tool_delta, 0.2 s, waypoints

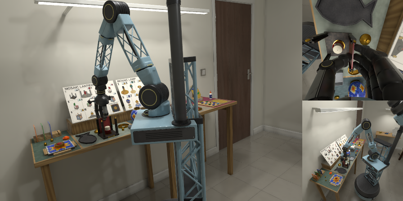R -382 375 1399, -7 99 12, -57 -14 81, 0, tips 0 -12 176, 30 10 178, 0 10 178, -30 10 178. Base. Camera 502, -2 20 98, 100 9 0

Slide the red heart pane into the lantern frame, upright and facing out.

R500500502500500500500t500500500i500501500m500501500r500501500
